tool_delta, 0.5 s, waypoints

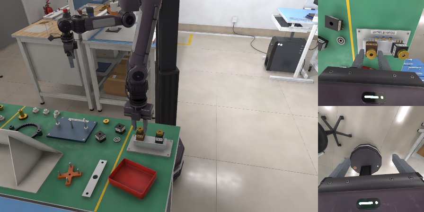R -504 608 1265, 0 100 0, -24 0 97, 110. L -76 660 738, 0 100 0, 97 0 -24, 35. Base. Camera 1560, 0 59 80, 100 -1 0

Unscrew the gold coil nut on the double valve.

R500500500500500500500 L500501500500500635500 B500500500
